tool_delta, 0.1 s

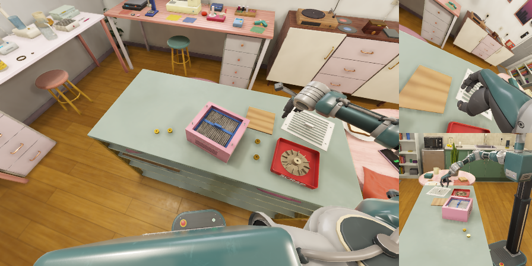R 402 520 434, -1 100 2, 59 -1 81, 29, tips 15 24 125, 24 68 126, 6 69 125, -10 40 66, -22 39 59. Base. Head -5 58. Camera 667, 0 85 53, 100 0 0

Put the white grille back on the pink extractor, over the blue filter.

R456541503500500500501t500500500i500500500m500500500r500500499l500500500 B500500500 E501499
